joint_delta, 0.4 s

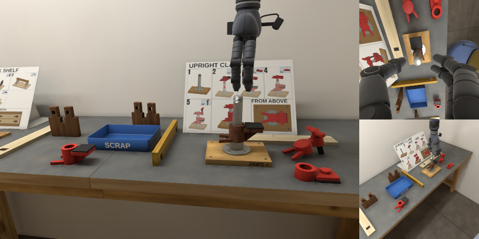R joints 114 25 -120 85 -73 22 -38, 879 -171 228, 0 0 -100, -100 -10 0, 62, tips 0 -43 176, 15 42 178, -15 41 178. Torso joints 748. Base. Camera 241 -303 311, 85 45 -29, 46 -89 -3

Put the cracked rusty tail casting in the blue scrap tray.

R450490500491535463515501t500500500i500500500m500500500 B500500500
